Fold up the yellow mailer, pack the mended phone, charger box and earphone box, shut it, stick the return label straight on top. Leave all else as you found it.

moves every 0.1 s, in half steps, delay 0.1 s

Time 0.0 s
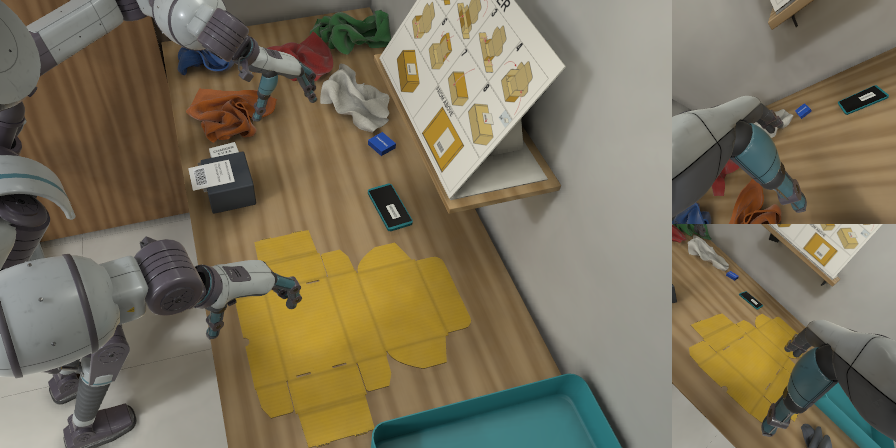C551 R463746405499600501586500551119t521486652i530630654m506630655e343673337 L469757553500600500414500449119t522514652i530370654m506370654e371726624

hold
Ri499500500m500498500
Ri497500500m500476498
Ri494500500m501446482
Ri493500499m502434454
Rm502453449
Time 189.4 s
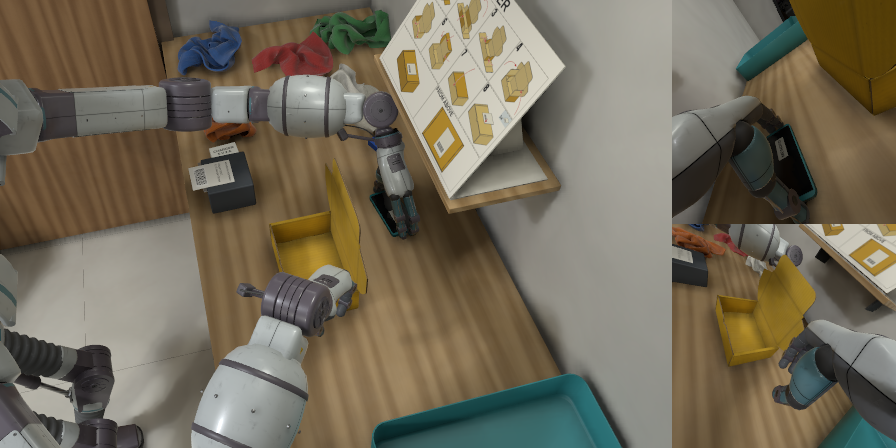C551 R496763413500600500549500587034t521531654i530585654m506585654e439738289 L534803510504600495461506592119t523526645i530372654m507372654e415745540

hold
L502500501
hold
Lt498496501
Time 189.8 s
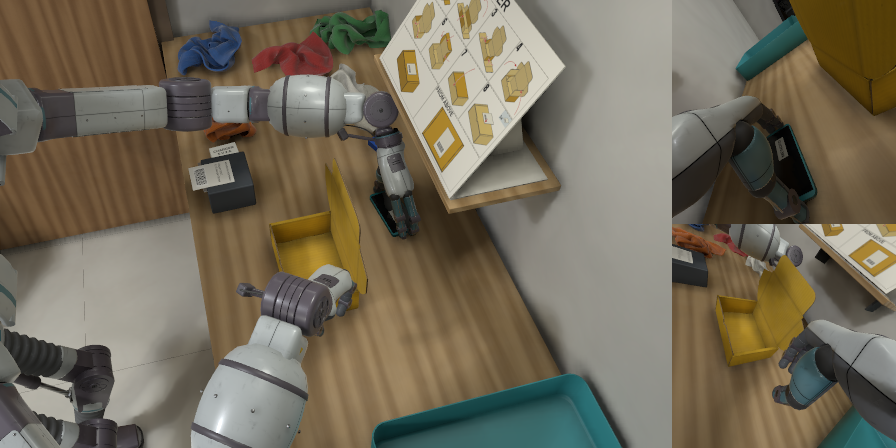C551 R496763413500600500549500587034t521531654i530585654m506585654e439738290 L534803510504600495461506592119t523526645i530372654m506372654e415744540

hold
hold
Lt498494502i500505502m500506501
L500502500t499492503i500506502m500507501
L498506499i500507502
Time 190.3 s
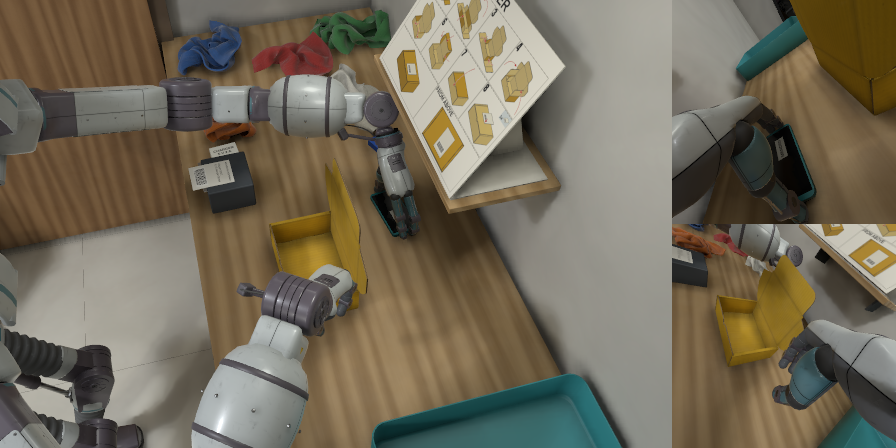C551 R496763413500600500549500587034t521531654i530585654m506585654e439738290 L534803510504600495461506592119t522525645i530371654m506371654e415744540

L497518497503500503500m500508501
L497522497505500505500
L497516497503500505500
L498508499
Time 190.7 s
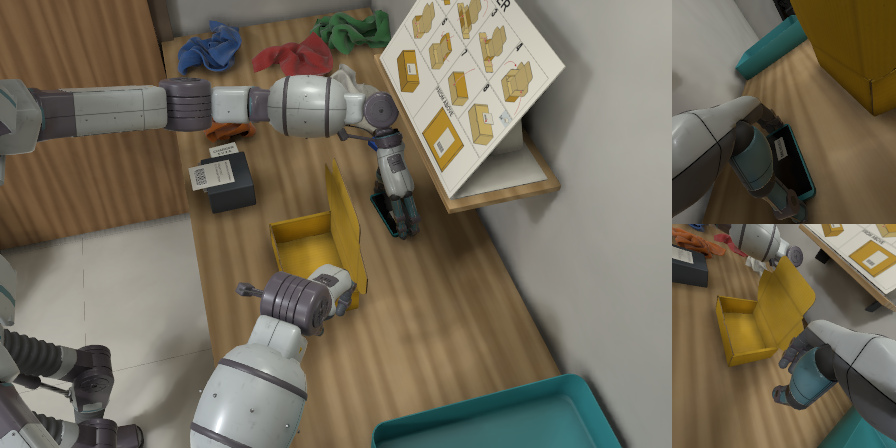C551 R495762413500600500549500587034t521531654i530585654m506585654e439737290 L534803509503600495460506592119t521524645i530371654m505371654e415744539

L498500499
L498490499
L498482499
L500480500
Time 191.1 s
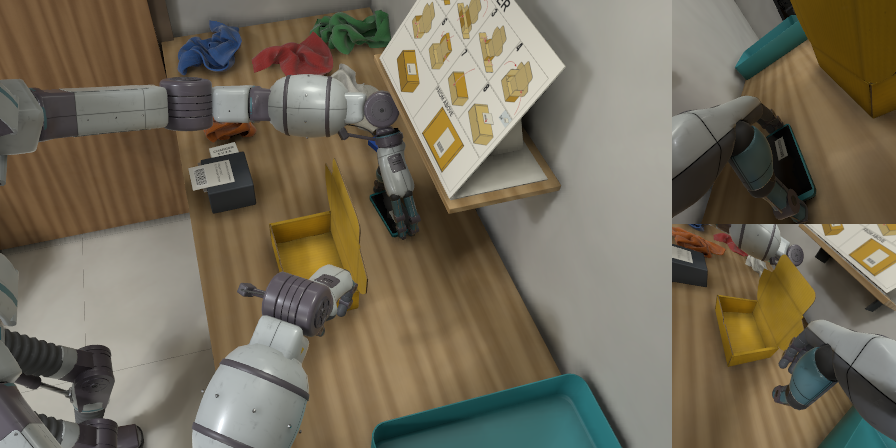C551 R496763413500600500549500587034t521531654i530585654m506585654e439738290 L533802509502600496460505592119t522524645i530371654m506371654e415744540

hold
Lt500496502i500502501m500498500
hold
Lt500511495i500491497m500491499
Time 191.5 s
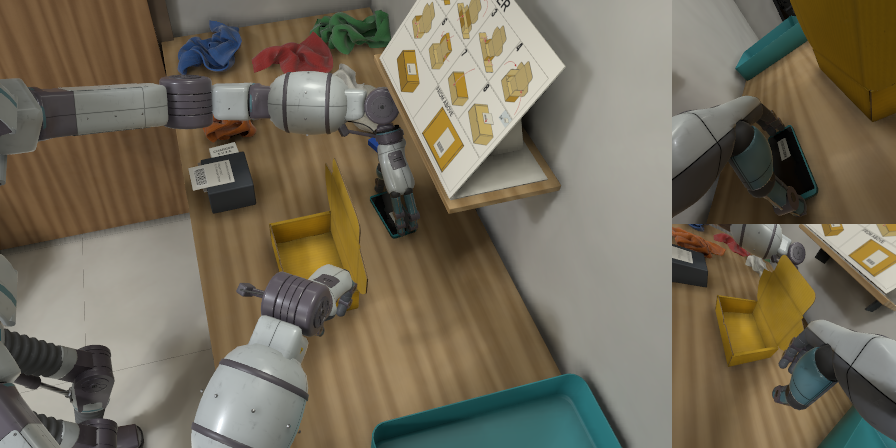C551 R496763413500600500549500587034t521531654i530585654m506585654e439738289 L533800509502600496460504592119t521518648i530377655m506376655e415743540

Lt500507497
Lt500501500i500494498
Lt500495504
Lt500497503
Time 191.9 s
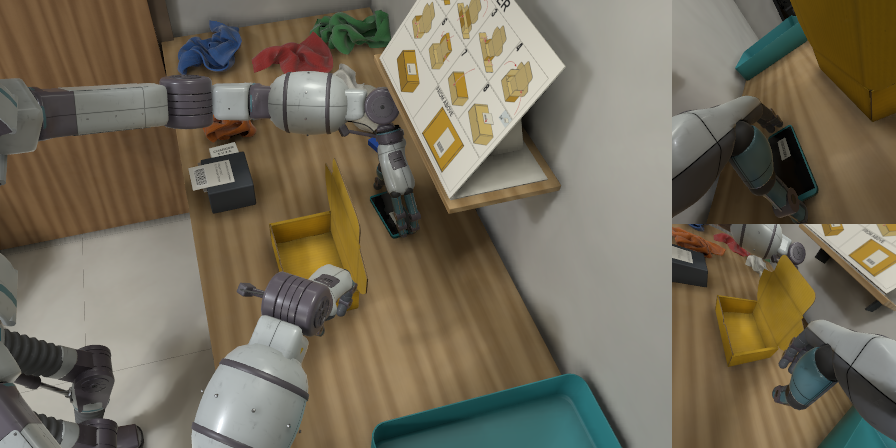C551 R496763413500600500549500587034t521531654i530585654m506585654e439738290 L533800509502600496460504592119t521524646i530368653m506369654e415743540

Lt501500500
Lt501500500
L500504500t500496502
L501510498t500494503
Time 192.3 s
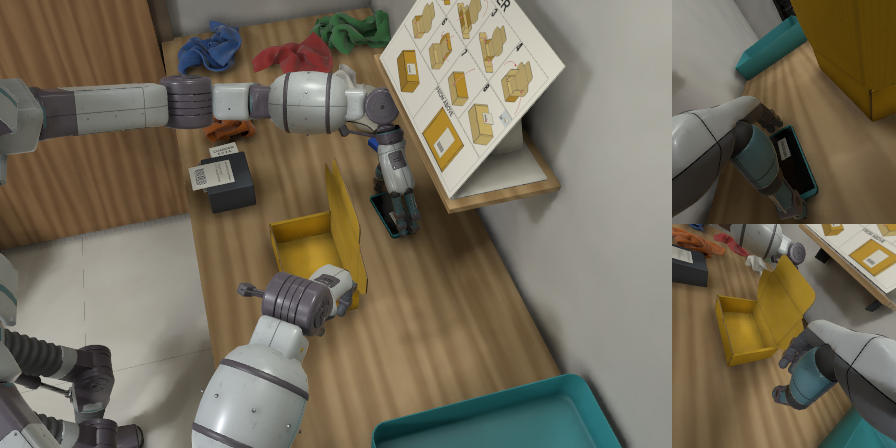C551 R496763413500600500549500587034t521531654i530585654m506585654e439738290 L533800509502600496460504592119t522521648i530368653m506369654e415743540

L499514498t500497501i500501500
L499514498t500495501i500506502m500503501
L499516498t500494503i500499500m500499500
L501512498500500500500t501493503
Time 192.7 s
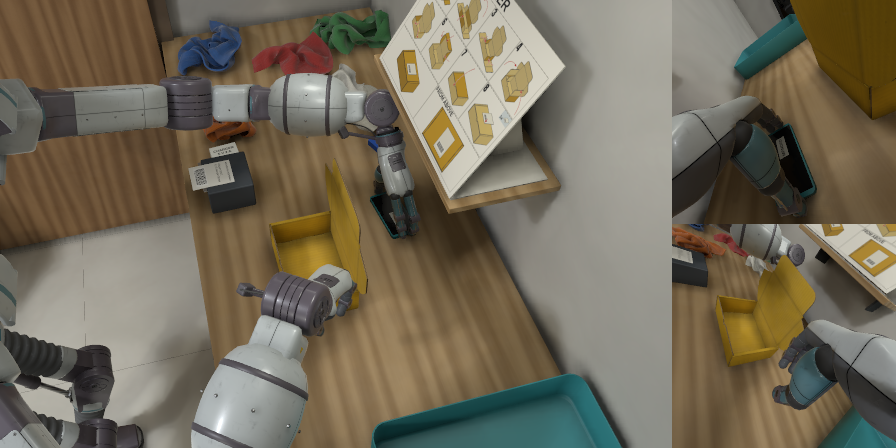C551 R496763413500600500549500587034t521531654i530585654m506585654e439738290 L533801509502600497460503592119t521519649i530370653m506369654e415743540

Lt501492503
L501510498t501491503m500501500
Lt501491503
Lt500492502i500504501m500503500
Lt500490503i500506502m500505501
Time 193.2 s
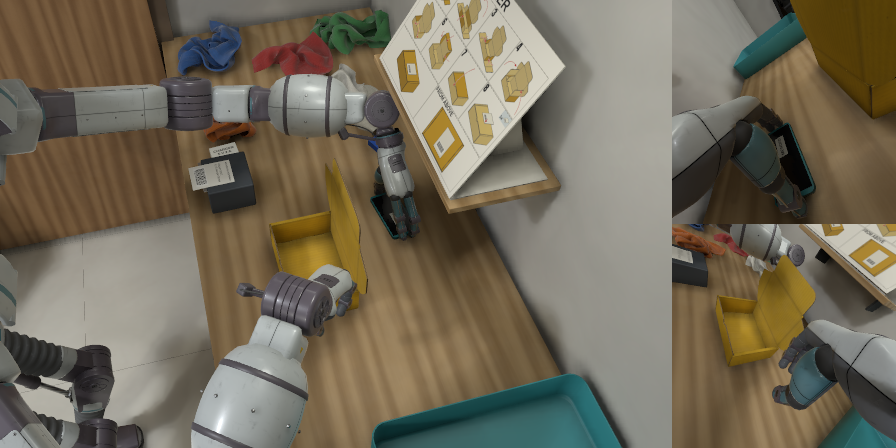C551 R496763413500600500549500587034t521531654i530585654m506585654e439738290 L533802509502600497460503592119t521519650i530367652m506366653e415744540

hold
hold
Lm500504501
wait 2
L500518500
L500526500
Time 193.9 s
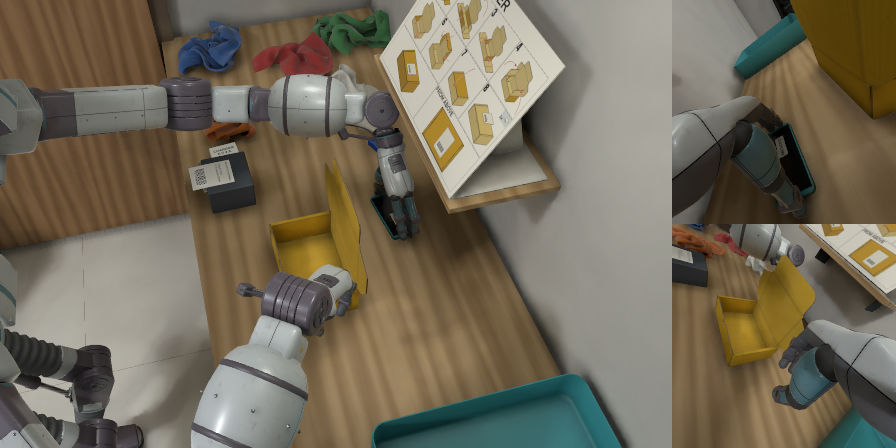C551 R496763413500600500549500587034t521531654i530585654m506585654e439738290 L533802509502600497460504592119t521519650i530368653m506367653e415744540

L498534501
L498542501
hold
L499540504
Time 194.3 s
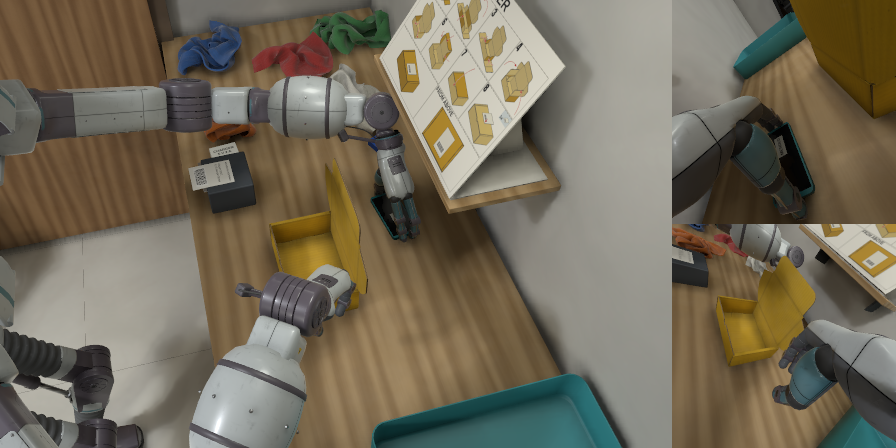C551 R495762413501600500549500587034t521531654i530585654m506585654e439738289 L533803508503600497460503592119t521521649i530367652m506367653e416744539

hold
hold
Lt501487504i500507502
Lt501484505i500509503m500506502
Lt501483505
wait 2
L497532503
L497526503
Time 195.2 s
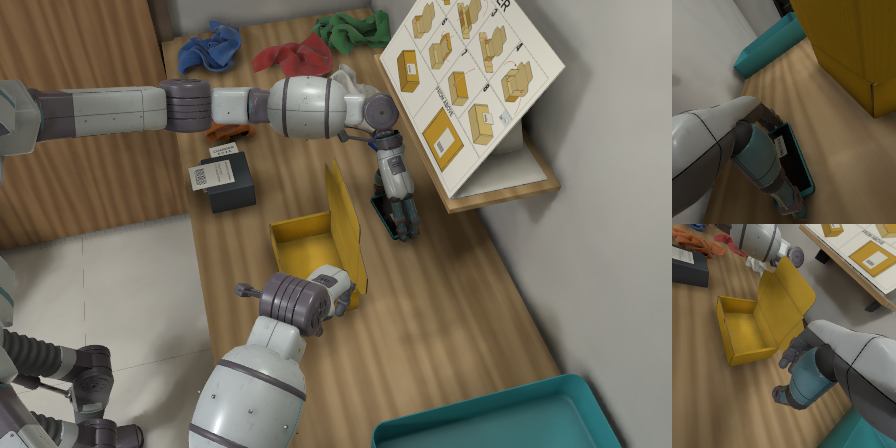C551 R495762413501600500549500587034t521531654i530585654m506585654e439738290 L533803509503600497460504592119t521521649i530368652m506367653e416744539

L499518504
L499510504
L499504502
L499496502
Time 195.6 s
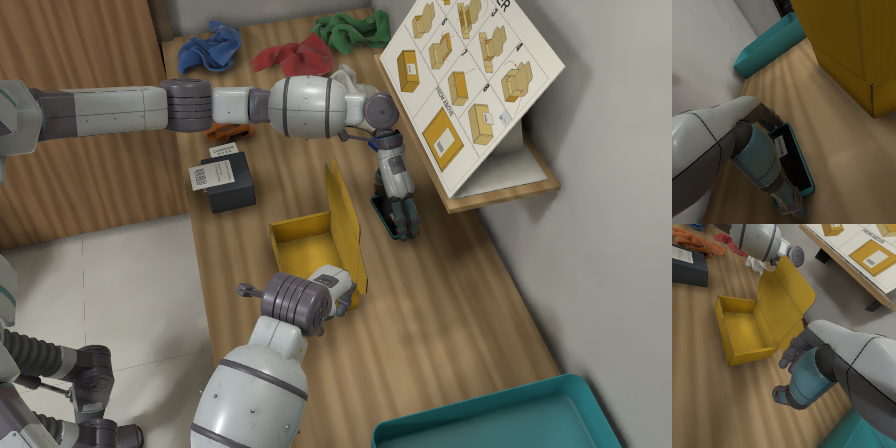C551 R496763413500600500549500587034t521531654i530585654m506585654e439738290 L533803509502600497460503592119t521520649i530367652m506366653e415744539

L498490501
L498486501
L498492499t500488504
Lt500492502i500504501m500506500
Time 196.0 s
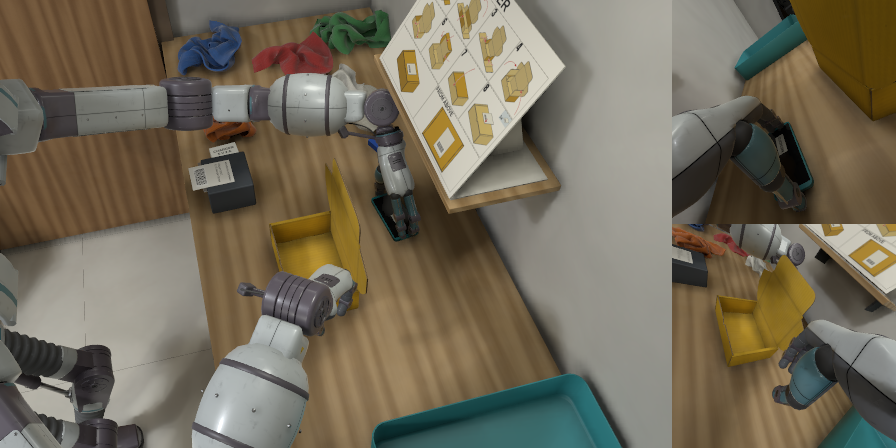C551 R496762413500600500549500587034t521531654i530585654m506585654e439738290 L533801509502600497460504592119t522511652i530374655m506368654e415744540

Lt499492502m500507501
Lt499491502
L500500500t499493502i500502501m500507501
L501500498t500498501i500501500m500502500
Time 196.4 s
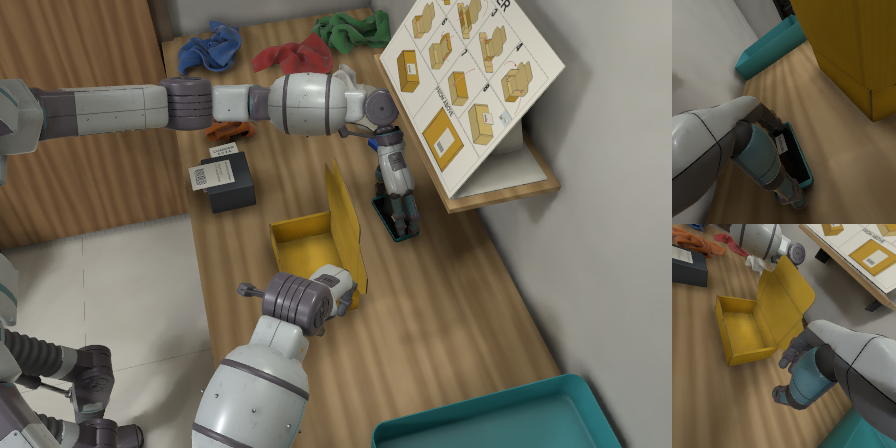C551 R496763413500600500549500587034t521531654i530585654m506585654e439738290 L533800509502600497460504592118t522511653i530376655m506368654e415744540

Lt500501500i500499500m500500499
L503500497m500499500
L503500497t500504499i500496499m500496499
L501500496t500506497i500493497m500494496
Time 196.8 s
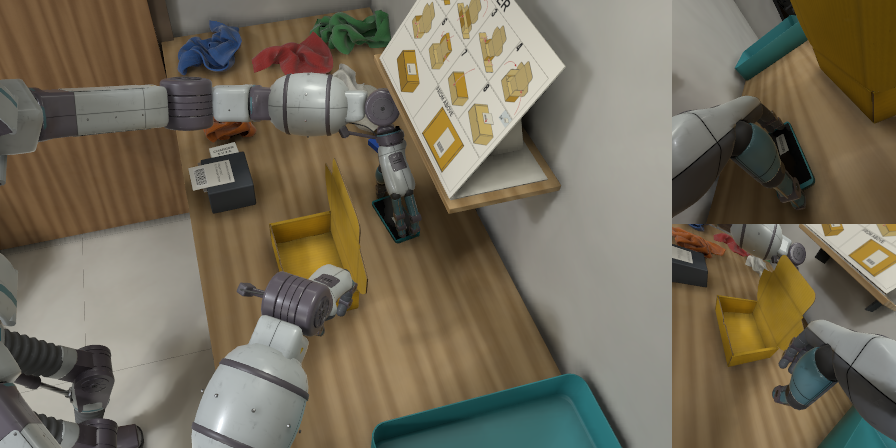C551 R496763413500600500549500587034t521531654i530585654m506585654e439738290 L534800508502600497460504592119t522511653i530375655m506367654e415743540

L501500496t500509496i500489495m500492495
Lt500510494i500490494m500490493
L501500496t499511494i500485492m500491493
L501502496i500487493m500495496
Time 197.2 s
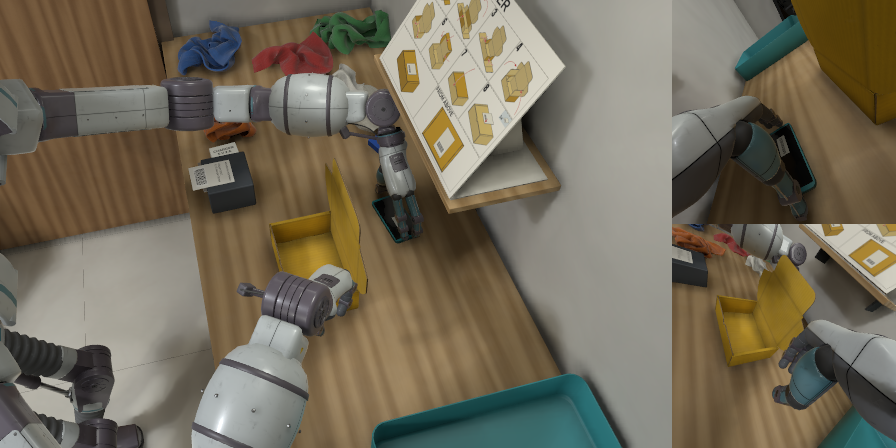C551 R496763413500600500549500587034t521531654i530585654m506585654e439738290 L534800508502600497460504592119t522523647i530366651m506357647e416743539

L501500496i500494496m500499499
Lt500502498m500501501
Lt501500499m500502502
L500502500t501499500m500502502
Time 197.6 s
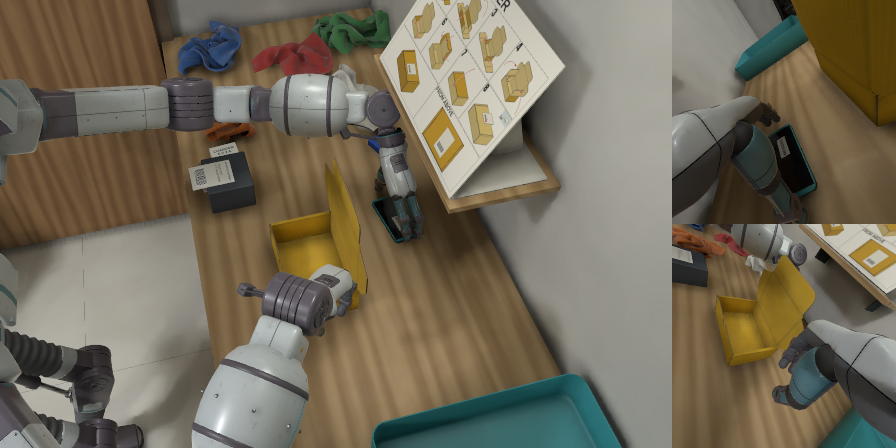C551 R496763413500600500549500587034t521531654i530585654m506585654e439738290 L534800507502600497460503592119t521528644i530358646m506355645e416743539

hold
Lt500499500
hold
L500508500
L501520498502498501500
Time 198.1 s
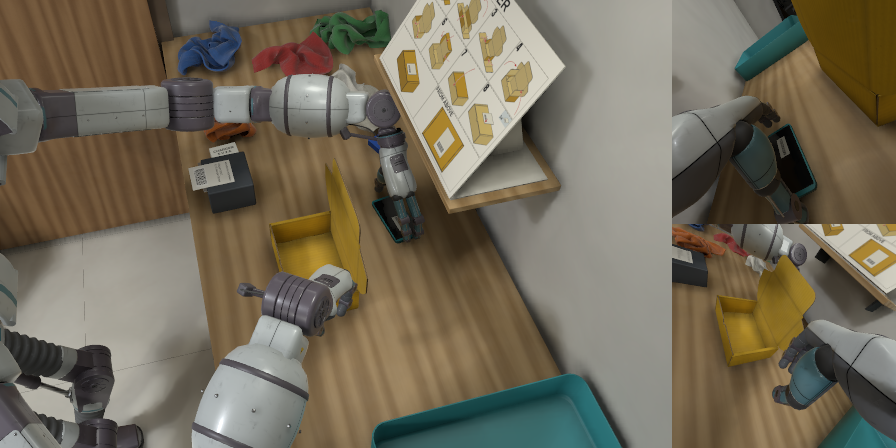C551 R496763413500600500549500587034t521531654i530585654m506585654e439738290 L534800507502600497460504592119t522526644i530358646m506357647e416743539

L501524496502496501500
hold
hold
hold
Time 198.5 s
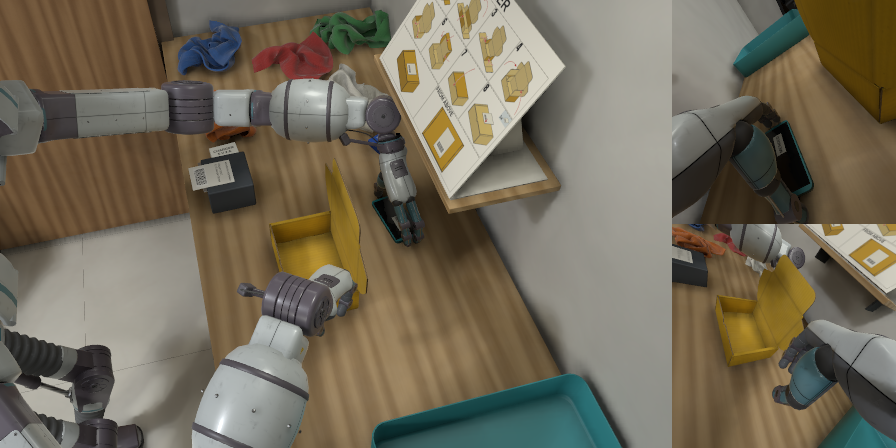C551 R496763413500600500549500587034t521531654i530585654m506585654e439738290 L534804507501600498459503591119t522526644i530357646m506357647e416745538

L500500500
Lt500497502i500504503m500504503
Lt500494504i500507505m500507505
Lt500491506i500510506m500510506
Lt500491505i500507503m500506503
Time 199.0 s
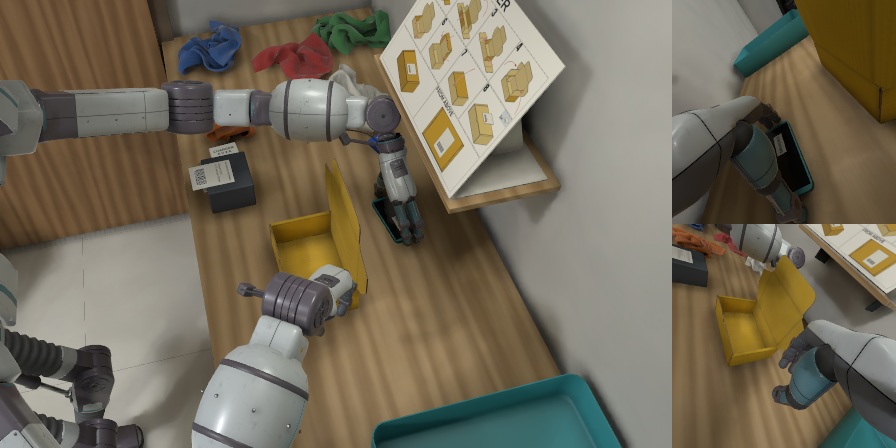C551 R496763413500600500549500587034t521531654i530585654m506585654e439738290 L534803507502600498459503591119t521524646i530361648m506360650e416745538

Li500502501m500506503
Lt500494501i500503501m500501500
Lt500492502i500505502m500503500
L500506500499500502500i500506502
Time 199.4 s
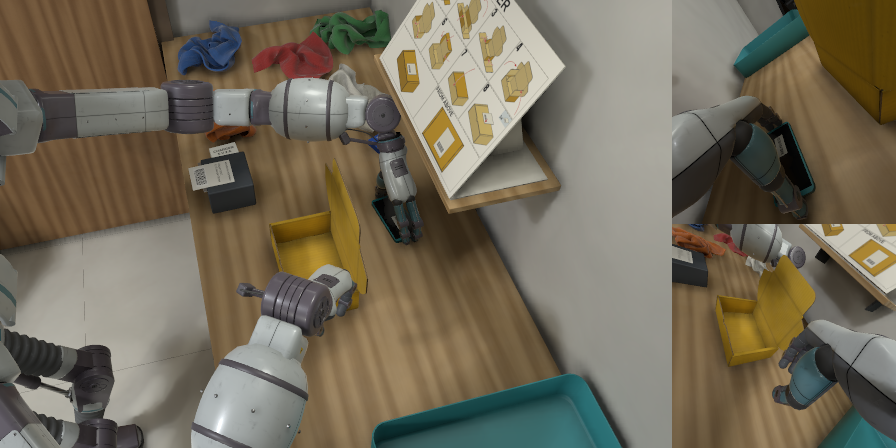C551 R496763413500600500549500587034t521531654i530585654m506585654e439738290 L534803507502600498459503591119t521520649i530365651m506365653e416745538

hold
hold
L497504503
L487506523500496500500
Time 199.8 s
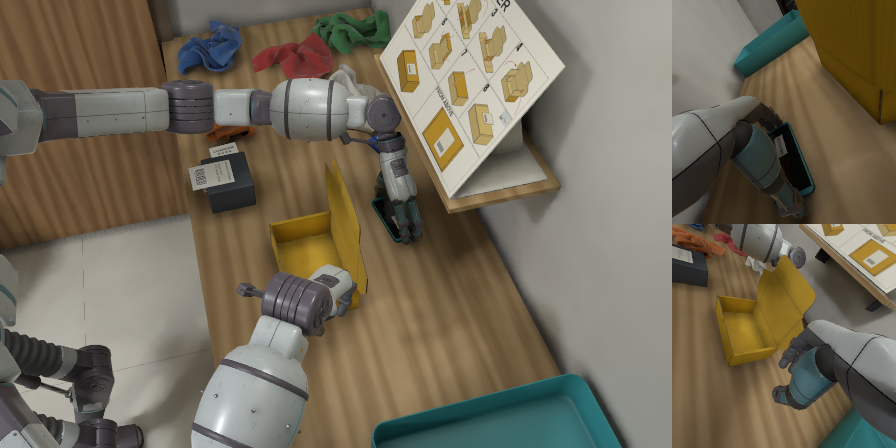C551 R496763413500600500549500587034t521531654i530585654m506585654e439738290 L534803507501600498459503591119t521520649i530366651m506365652e416744538

L476506547500490500500
L468508564500488500500
L467508566500488500500
L467508566500488500500
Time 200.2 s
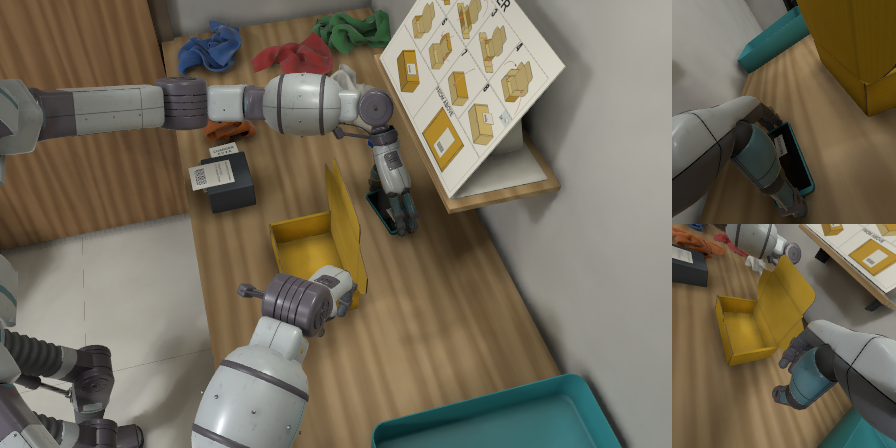C551 R496763413500600500549500587034t521531654i530585654m506585654e439738289 L530803514501600498454503589119t521520649i530366651m506365652e411746543

L466508563500486500500
L459510557499480502500
L452510551499472502500
L449510540500466500500
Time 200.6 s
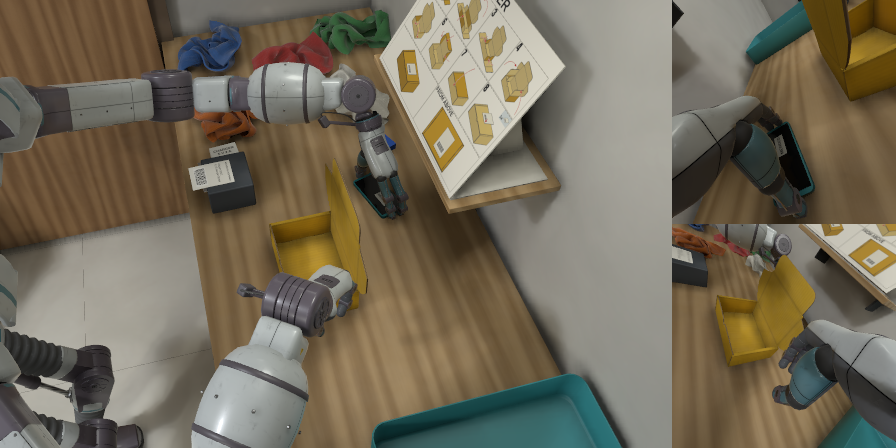C551 R496763413500600500549500587034t521531654i530585654m506585654e439738289 L523803526502600498445502583119t521520649i530366651m506365652e400748552

L449510527500462500500t502493502m500504501
L452510516500460500500
L454510510499460502500
L455510504499462502500
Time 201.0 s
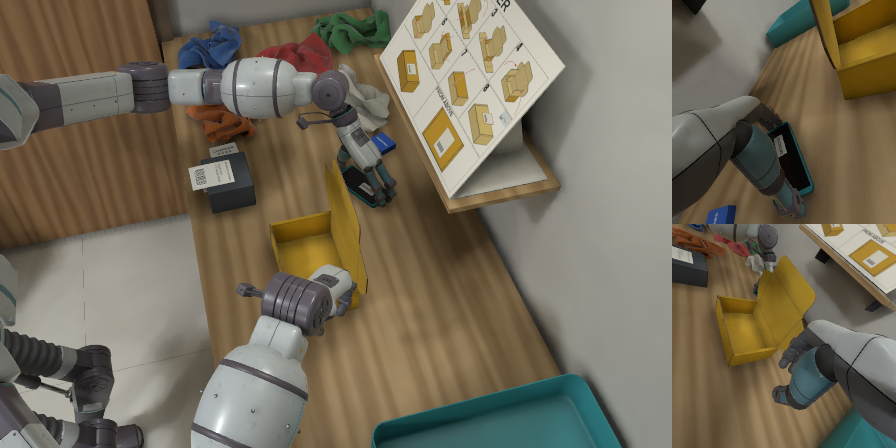C551 R496763413500600500549500587034t521531654i530585654m506585654e439738289 L514803532502600499425502566119t520519649i530366651m506364652e384750562

L455510504500462500500
L456510502500460500500
L456510500498460501500
L455510496498462501500t503494502i499506502
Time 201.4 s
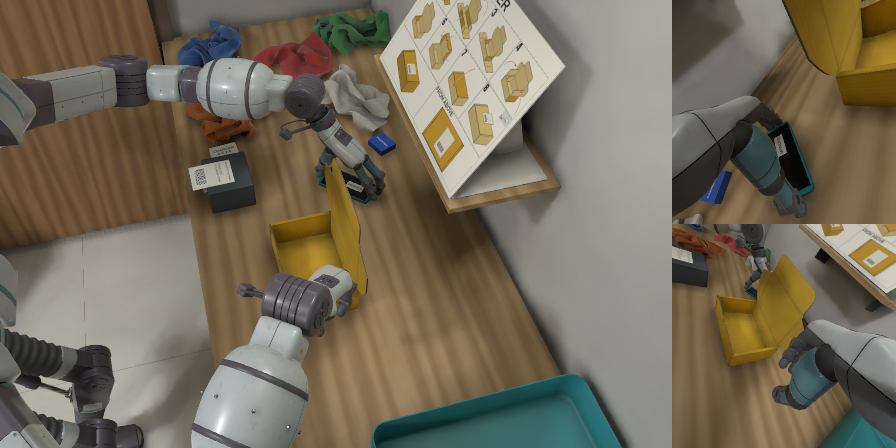C551 R496763413500600500549500587034t521531654i530585654m506585654e439738289 L505803532502600500410502543119t520519649i530365651m506364652e371751569

L456510494500462500500
L458510488500460500500
L459510484500460500500
L457510482500462500500
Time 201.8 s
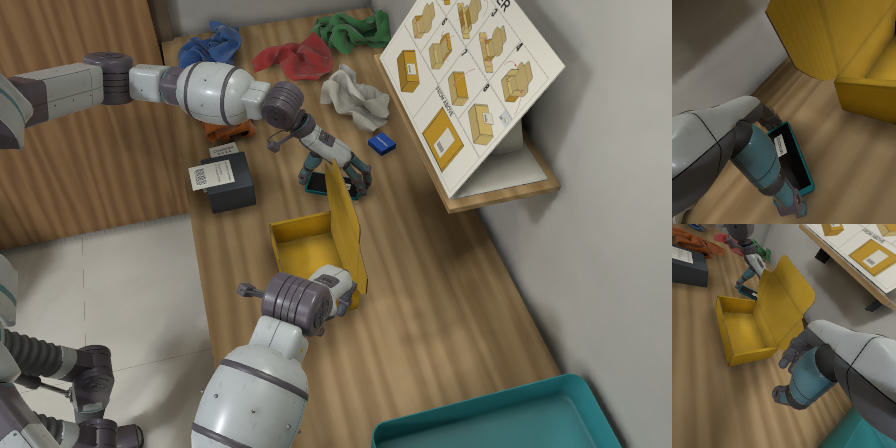C551 R496763413500600500549500587034t521531654i530585654m506585654e439738289 L496803531503600500401503517119t521519649i529365651m506364652e361752571

L458510478500462500500
L458510474500460500500
L459510470500460500500
L457510467500460500500
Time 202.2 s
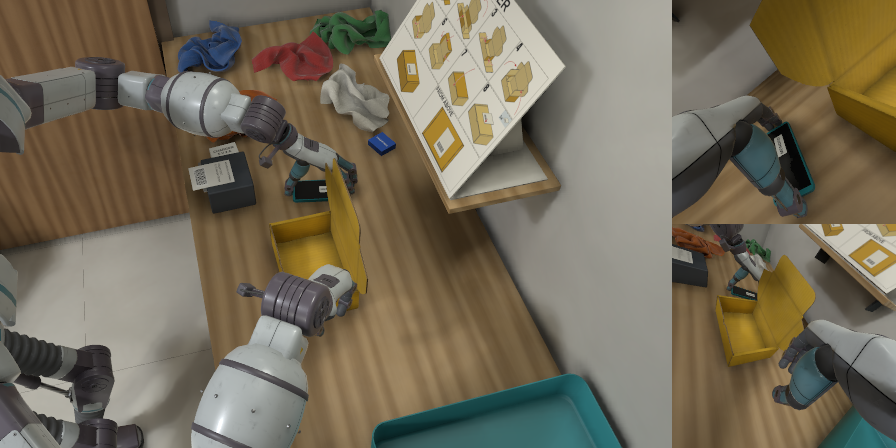C551 R496763413500600500549500587034t521531654i530585654m506585654e439738289 L488803527503600500401503490119t521519649i529365651m505364652e355756571

L454510464500462500500
L451510461499464502500
L448510456501468502500
L446510456502476501500
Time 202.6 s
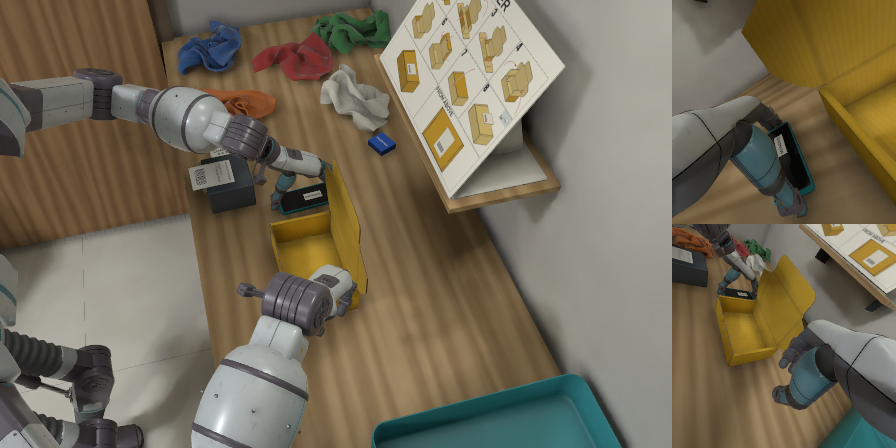C551 R496763413500600500549500587034t521531654i530585654m506585654e439738290 L479803520503600500407503463119t522519649i529365651m505364652e353762567

L445510453502484501500
L445510453499492502500
L445510453499496502500
L446508456
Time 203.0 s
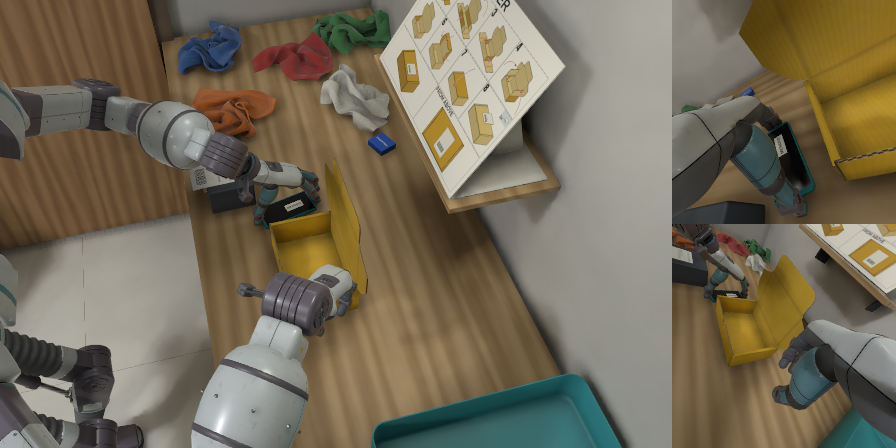C551 R496763413500600500549500587034t521531654i530585654m506585654e439738290 L468803510503600501412503452119t522519649i529365651m505364652e350767564

L446510456501498502500t499494502i500506502m500505501
L446510454502496501500
L448510456
L466510472
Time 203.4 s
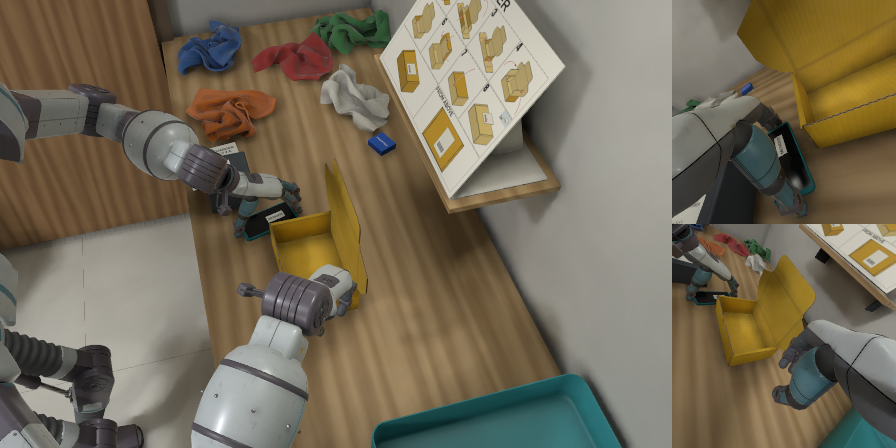C551 R496763413500600500549500587034t521531654i530585654m506585654e439738289 L457803502503600501413503450119t521520649i529366651m505365652e347770563

L484510489499500502500
hold
hold
L500500500500500500500
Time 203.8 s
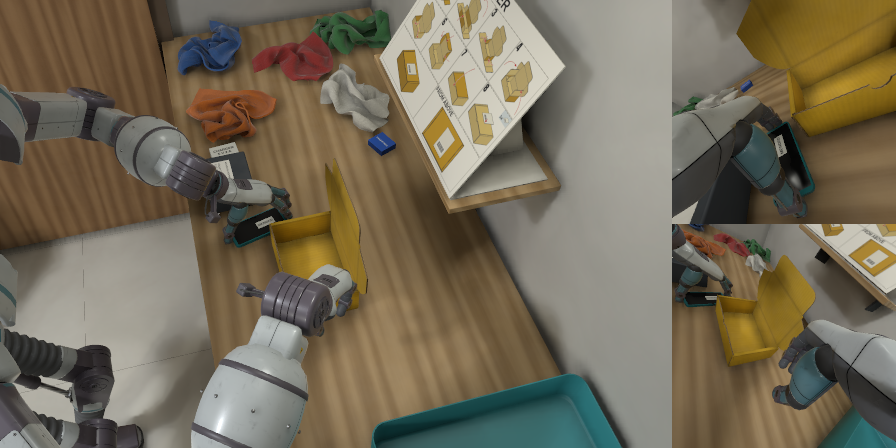C551 R496763413500600500549500587034t521531654i530585654m506585654e439738289 L453803498503600501414503450119t521520649i529366651m505365652e345771562

hold
hold
hold
hold
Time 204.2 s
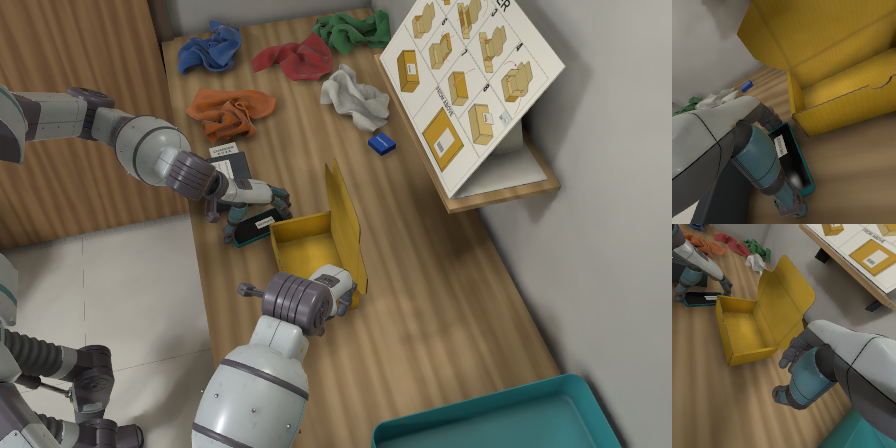C551 R496763413500600500549500587034t521531654i530585654m506585654e439738290 L453802498503600501414503450119t521520649i529366651m505365652e345772562

R474508518500484500500t500498500i500502500m500502500 Lt500496501i500503501m500502500
R450516536500468500500t500494500i500506500m500506500 Lt500499500i500501500m500501500
R438520545500460500500t500491500i500509500m500509500 Lt500501500i500499500m500499500
R438518545500460500500t500489500i500510500m500510500 L500498500i500499500m500499500
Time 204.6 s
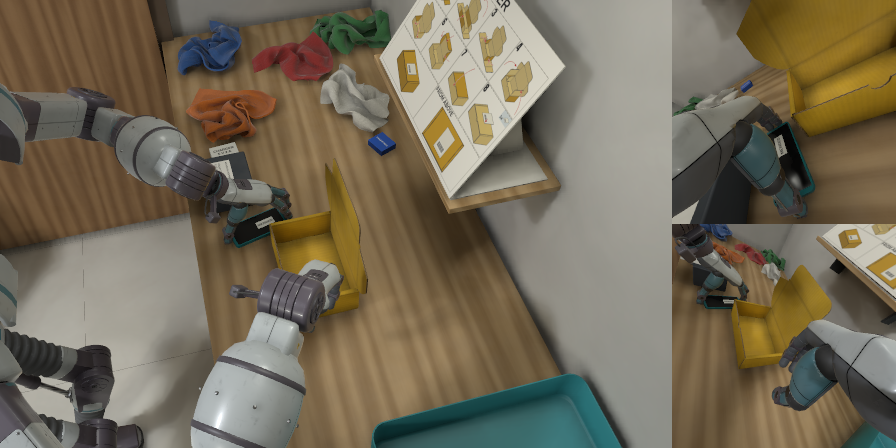C551 R489765418501600500535500594042t521527654i530589654m506589654e439739291 L453802498503600501414503450119t521520649i529365651m505365652e345772562

R438518545499460502500t500489500i500510500m500511500 L498478499t500501499i500499499m500499499
R438518545499460502500t500489500i500511500m500511500 L500454500t500501499i500499499m500499499
R440518543499460502500t500489500i500511500m500511500 L502438507499504502500t500503497i500496497m500496497
R438520543499460502500m500507500 L506434516499508502500t500504498i500495497m500495497
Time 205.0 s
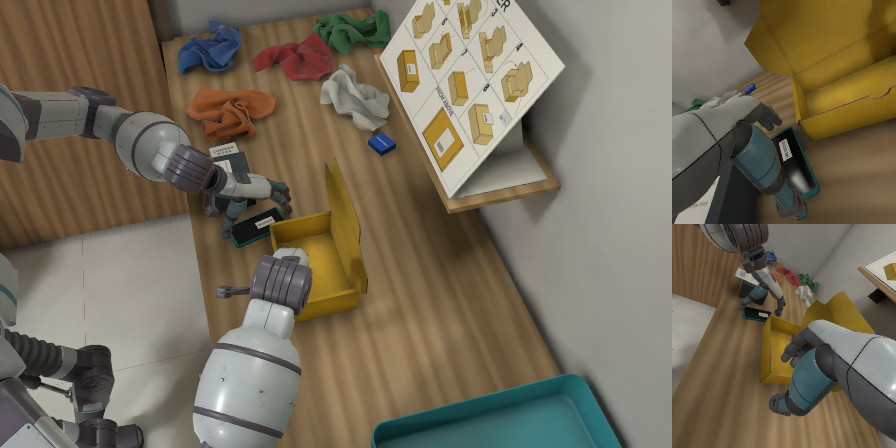C551 R476768427501600500507500600069t521514654i530603655m506603654e442743297 L453796498503600501413503450119t521522648i529364650m505363651e347771562

R437520547499460502500 L516434540499516502500t500503498e504448538
R437520553499460502500 L524438556499524502500t500501499e490432551
R437522568500462500500 L529442568498530501500
R439524583500464500500 L534450570498532501500
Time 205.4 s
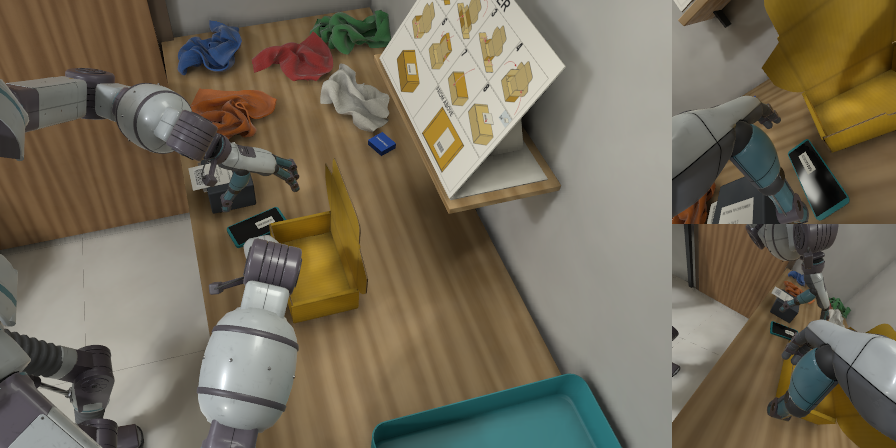C551 R463772438500600500477500597080t521508654i530608654m506608654e446749306 L457783507501600501407501462119t522525645i529360647m505359648e348761569

R448524596499470502500 L541464568498532501500
R460524605499478502500e537528606 L546478565498532501500
R469524610500486500500 L549492562498532499500
R473522611502490501500 L552496560499534498500
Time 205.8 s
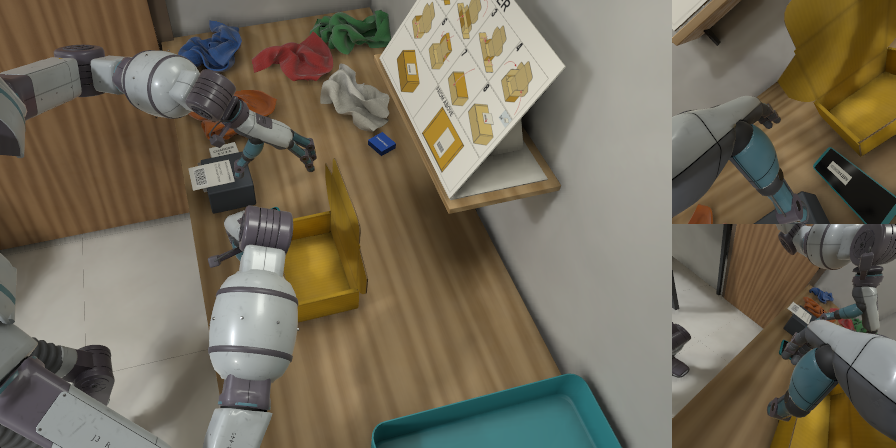C551 R452778458500600499459501591080t521508654i530608654m506608654e454755326 L465776520499600500401499485119t522525645i529360647m505359648e345750576

R473522611502490501500 L552500558499534498500
R474522609502492501500 L552500558501532498500
R475524605502492499500 L552502558501532498500
R477530595502492499500 L552502558498532499500
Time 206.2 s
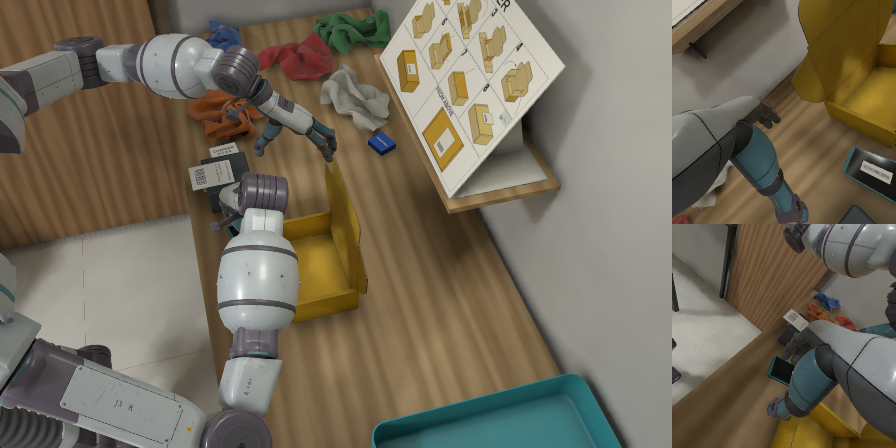C551 R447782481499600499453500588080t521508654i530608654m506608654e458760350 L476776532499600501400499509119t522525645i529360647m505359648e346745578

R484542572 L552500558498532499500
R489552547 L549500553499530498500
R494536521 L531500531501520498500
R498514506 L511500511
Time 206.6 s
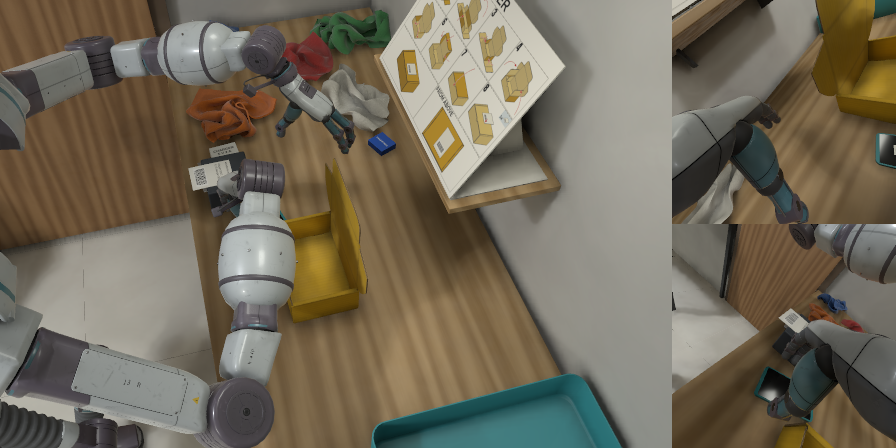C551 R443791495500600499450500586080t521508654i530608654m506608654e457764365 L486776544500600499405500531119t521525645i529360647m505359648e353744577

hold
R499500498500500500500
hold
hold
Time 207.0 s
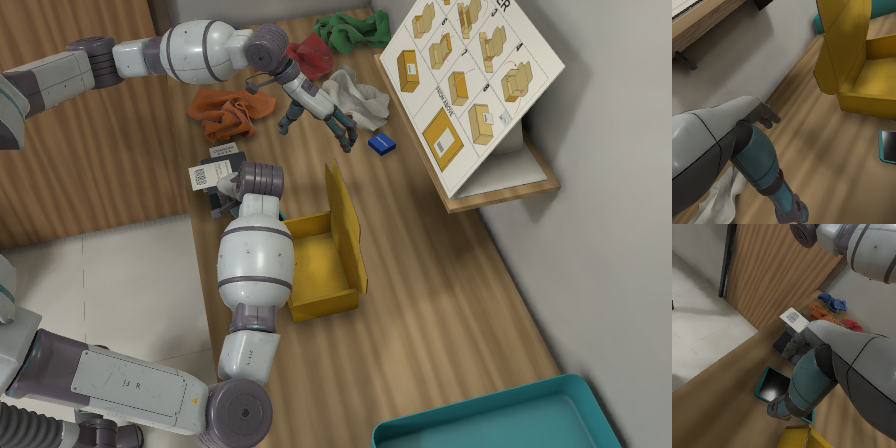C551 R443791495500600500450500587080t521508654i530608654m506608654e456765365 L487776544500600500405500533119t521525645i529360647m505359648e355744577

R504500501
L500500500
R502500501
hold
hold
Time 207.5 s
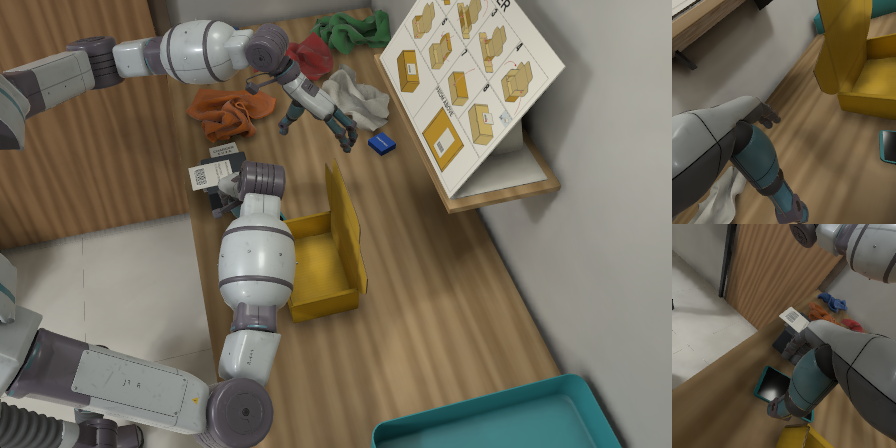C551 R444792495500600500450500587080t521508654i530608654m506608654e456765366 L487776544500600500405500532119t521525645i529360647m505359648e355744577

hold
R500512500500498500500 L534508520503512497500t500497502i500504502m500504502
R498524499502498501500 L566516537507524496500t500493504i500508504m500507504
R500530500 L585522547508530494500t500490506i500510506m500510506
R500532500499498502500 L585522547510530494500t500490505i500510505m500511504
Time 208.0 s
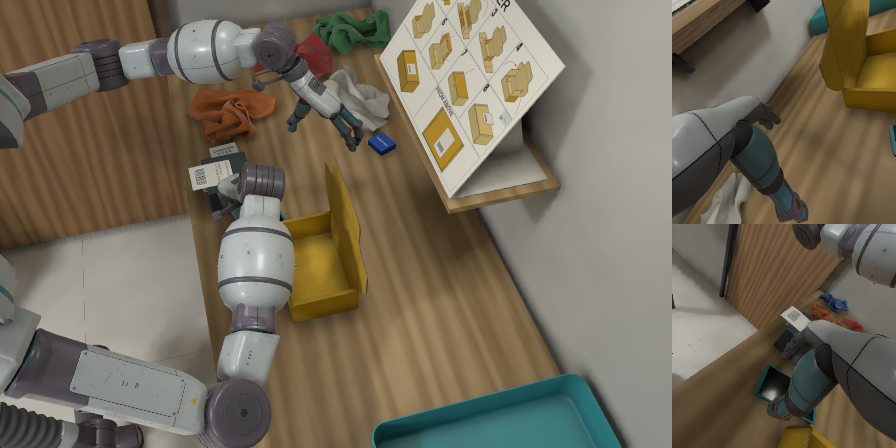C551 R443793495500600501449499586080t521508654i530608654m506607654e456766365 L493778548502600502408501540119t521522647i529363649m505362650e361745575

R499528502 L582520548510530494500t500491504i500511503m500511502
R497524503498498499500 L582518548510530493500t500490502i500511501m500511500
R497526503 L582520548510530493500t500491501i501509500m500511500e589482463
R497530503 L582522548510530493500t500490500i501508500m500511500e594474460
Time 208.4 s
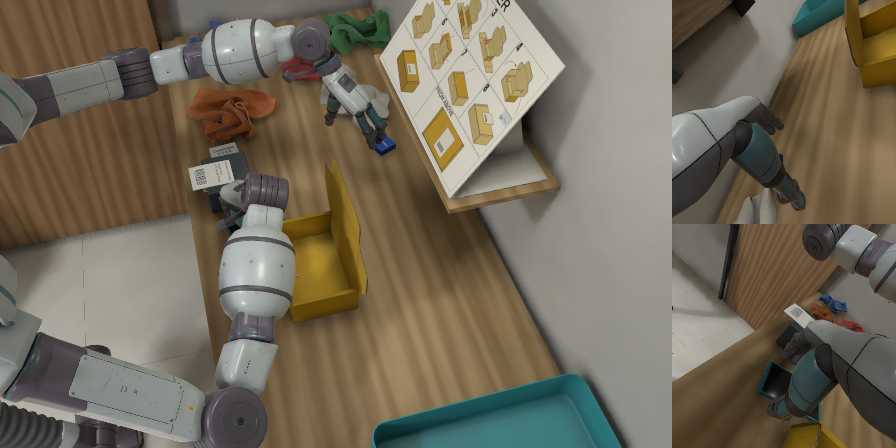C551 R444797495498600504448495585080t521508654i530608654m506609654e454769363 L511782558507599507420501560113t521511653i529378654m505377654e379746568

R497532503 L584522550510530493500t500490500i500506500m500511500
R497532503 L578524547508528494500i500506500m500505500
R498518508m500499501 L550514530505516495500t500496498i500506500m500504500
L520504512505506497500t500497500i500505500
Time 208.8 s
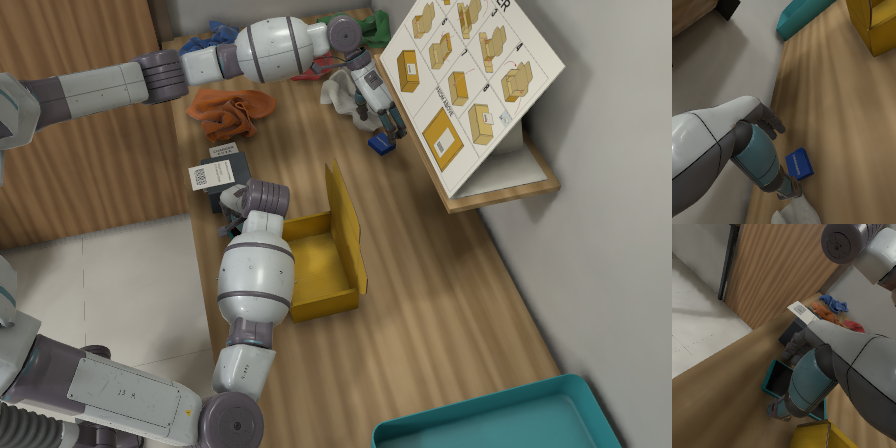C551 R443800495498600505448495585080t521507653i530608654m506607654e452770362 L528786568513599510435501576089t521498653i530387654m506389654e400739557

Rm499502500 Lt500498500i500502500m500501500
Lt500494500i500504500m500502500
Rm499503499 Lt500498500i500501500m500501500
Rm499504499 Lt500497500i500501500m500501500
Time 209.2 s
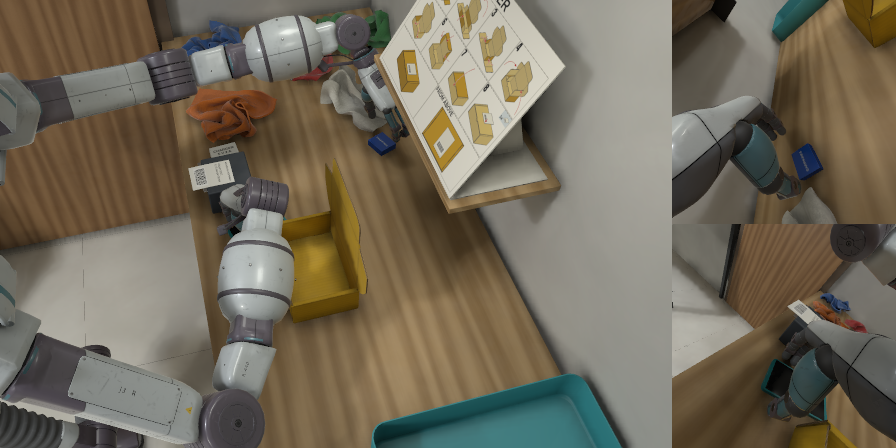C551 R443800495499600504448496585079t521507653i530608654m506606655e453770363 L530786569515598512437500578082t521494653i530392654m506391654e403738556

Rt500501499 Lt500500501i500499500
R498512506m499505500 L501502504
Rm498505500
Rm498505500 Lt500500499
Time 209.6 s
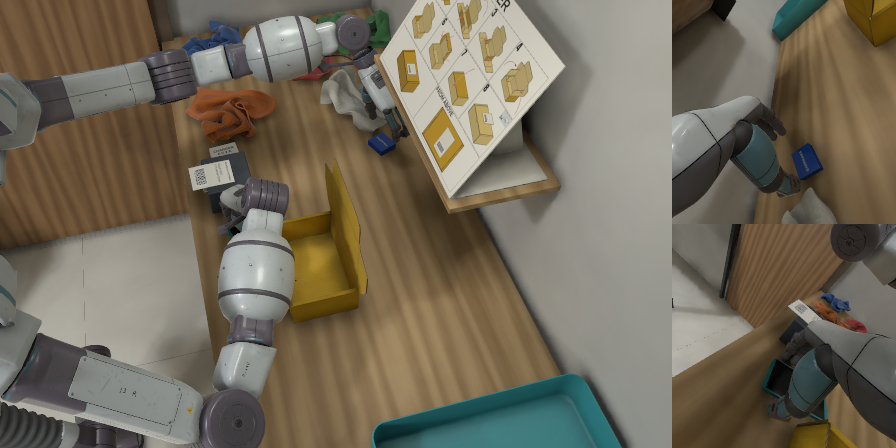C551 R443800495499600504448496585079t521508653i530608654m506607654e453770363 L531786569515598512437500578080t521492654i530392654m506392654e403738556

Lt500500499
Rt501501501m499505499
Rt500506501i500496500m500497500
Rt500509501i500493500m500493500
Rt500513500i500490500m500490500
Ri500490500m500494500
